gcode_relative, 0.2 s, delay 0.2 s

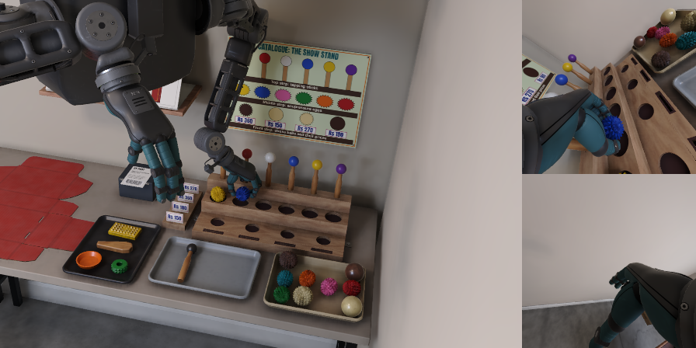R 422 -201 668, 0 0 -100, 100 0 0, 96, tips 15 -12 123, 21 106 124, 4 106 125, -13 107 122. L -51 432 119, -15 13 -98, -65 -76 0, 41, tips 16 -22 124, 22 -79 126, 3 -77 126, -10 -40 66. Base. Camera 1091 -641 1170, -60 60 -53, 68 73 7

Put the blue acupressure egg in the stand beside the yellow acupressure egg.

T2 G91 G1 X-0.7 Y1.1 Z-1.2 A0.0 B0.0 C0.0 S25.6
